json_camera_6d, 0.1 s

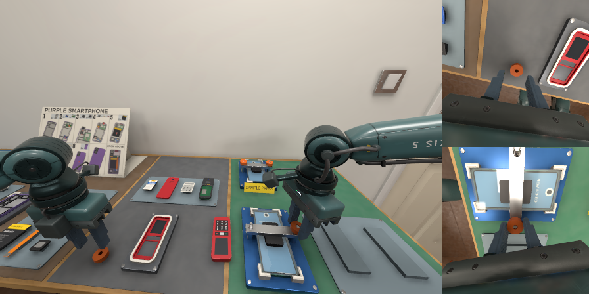R 181 186 346, 0 90 43, -17 -42 89, 29. L -283 207 324, 1 90 43, 100 1 -3, 41. Base. Camera 1207, 0 -90 -43
{"right": {"position": [0.181, 0.186, 0.346], "rotation": [-0.985, 0.074, -0.154, -0.170, -0.425, 0.889], "gripper": 0.029}, "left": {"position": [-0.283, 0.207, 0.324], "rotation": [0.026, -0.428, 0.904, 1.000, 0.006, -0.026], "gripper": 0.041}, "base": [0.000, 0.000, 0.000]}

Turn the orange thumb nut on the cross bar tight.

{"right": {"position": [0.181, 0.187, 0.346], "rotation": [-0.979, -0.085, 0.183, 0.202, -0.422, 0.884], "gripper": 0.021}, "left": {"position": [-0.283, 0.208, 0.324], "rotation": [0.027, -0.427, 0.904, 1.000, 0.006, -0.027], "gripper": 0.041}, "base": [0.000, 0.000, 0.000]}
